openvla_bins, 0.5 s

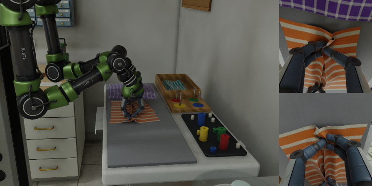R -33 97 1161, -6 94 33, -99 -2 -14, 0, tips 0 -7 143, 12 8 145, -12 7 144. L -40 41 1321, -5 94 33, 99 1 13, 0, tips 0 4 140, 12 -9 145, -12 -10 145. Base. Camera 513, 2 -94 -34

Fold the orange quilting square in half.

134 124 127 128 128 128 51 128 98 142 128 153 137 128 153 137 128 128 128 128 128 128 0 128 128 128 128 128 128 128 128 128 128 128 128
